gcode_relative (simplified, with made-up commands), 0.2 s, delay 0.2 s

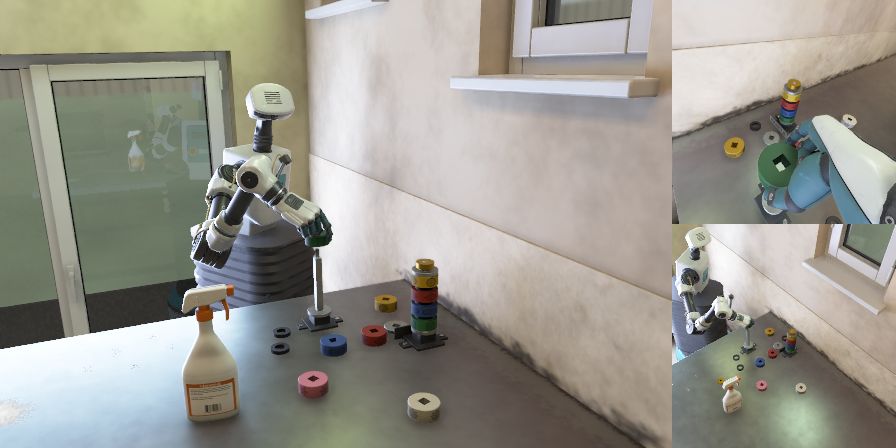R 557 -358 246, -1 47 -88, 100 3 1, 38, tips 15 11 124, 15 83 125, 6 45 63, -10 42 56, -22 42 51. Base. Camera 1416 -1449 665, -57 78 -27, 81 58 -3

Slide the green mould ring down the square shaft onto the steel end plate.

G91 G1 X0.0 Y0.4 Z0.1 A0.0 B0.0 C0.0 S22.2
